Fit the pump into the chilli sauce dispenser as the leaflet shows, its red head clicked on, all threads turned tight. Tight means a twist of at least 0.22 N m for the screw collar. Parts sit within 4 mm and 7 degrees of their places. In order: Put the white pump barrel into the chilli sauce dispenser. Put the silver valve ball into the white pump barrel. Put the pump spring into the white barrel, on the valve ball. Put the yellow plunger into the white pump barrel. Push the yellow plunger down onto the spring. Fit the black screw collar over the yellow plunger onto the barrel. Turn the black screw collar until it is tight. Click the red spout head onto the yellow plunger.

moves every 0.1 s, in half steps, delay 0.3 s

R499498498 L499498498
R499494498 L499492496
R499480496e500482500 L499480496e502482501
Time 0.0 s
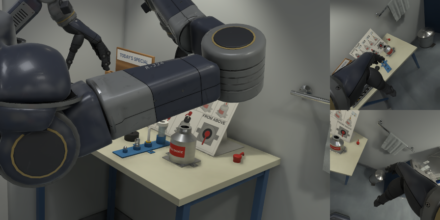C517 R517553478500600500589500546096t515488623i521606624m504606625r487607622l472604602e523524396 L445559538500600500411500453096t515512623i521394624m504394625r487393622l472396602e366561524

R499462496e500464500 L499464498e500464500
R499452496e499456502 L499452498e501454502
R497450495e499458504 L499448496e503454503
R499452498e499458502 L499452496e503456503
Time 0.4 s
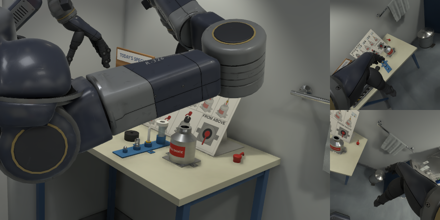C517 R517548478500600500589500546096t515488623i521606624m504606625r487607622l472604602e523520396 L445555538500600500411500454096t515512623i521394624m504394625r487393622l472396602e366557524

R501464498e500462500 L499464498e500464500
R499482498e502474499 L499480498e499478498
hold
hold
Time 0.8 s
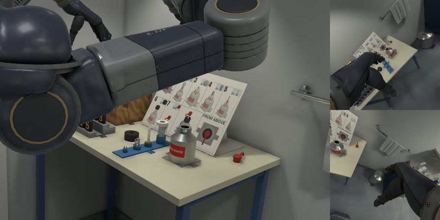C517 R517539478500600500589500546096t515488623i521606624m504606625r487607622l472604602e523512396 L445545538500600500411500453096t515512623i521394624m504394625r487393622l472396602e366549524

hold
hold
hold
B501503499
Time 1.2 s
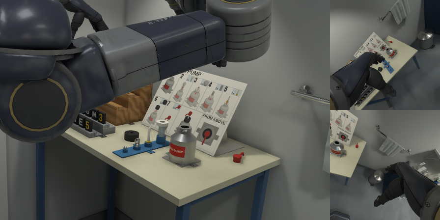C517 R517538478500600500589500546096t515488623i521606624m504606625r487607622l472604602e523509396 L445544538500600500411500453096t515512623i521394624m504394625r487393622l472396602e366546524

B505510495
B510519490
B516529485
B520537480
R500500508 B524544477
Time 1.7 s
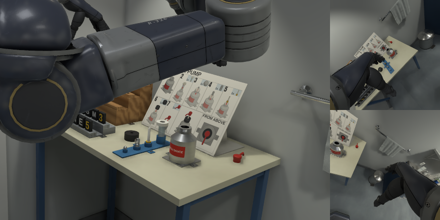C517 R517537478500600500589500546096t515488623i521606624m504606625r487607622l472604602e523509398 L446544539500600500411500454096t515512623i521394624m504394625r487393622l472396602e366546526

B527549474
B529553472
B530555471
B530556471
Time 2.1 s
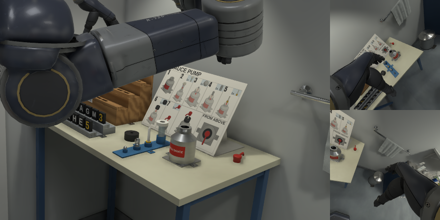C517 R522538493500600500592500540096t515488623i521606624m504606625r487607622l472604602e523509414 L455544559500600500408500460096t515512623i521394624m504394625r487393622l472396602e377546554

B530555471
B529552472
B526548474
B522542478
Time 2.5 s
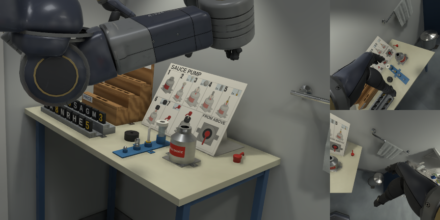C517 R531538512500600500595500531096t515488623i521606624m504606625r487607622l472604602e524509432 L470544583500600500405500469096t515512623i521394624m504394625r487393622l472396602e391546585

B518535482
B514527486
B510518490
B505509495
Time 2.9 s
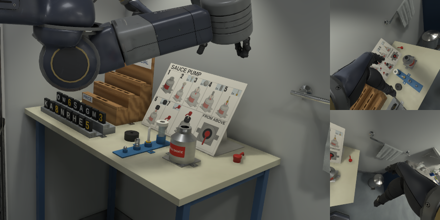C517 R538538525500600500597500525096t515488623i521606624m504606625r487607622l472604602e525509443 L483544600500600499403500475096t515512623i521394624m504394625r487393622l472396602e402546604

hold
hold
hold
hold
